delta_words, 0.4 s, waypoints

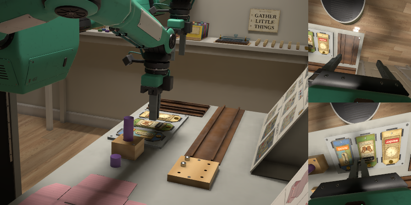R 16 346 1027, -1 100 -1, 33 1 94, 9. L 89 227 1341, 0 100 0, 34 0 94, 110. Base. Camera 393, 1 29 96, 100 -5 0

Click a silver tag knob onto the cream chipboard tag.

R left 17 down 1 away 90 tipaway 0 close 9 L right 0 B500500500
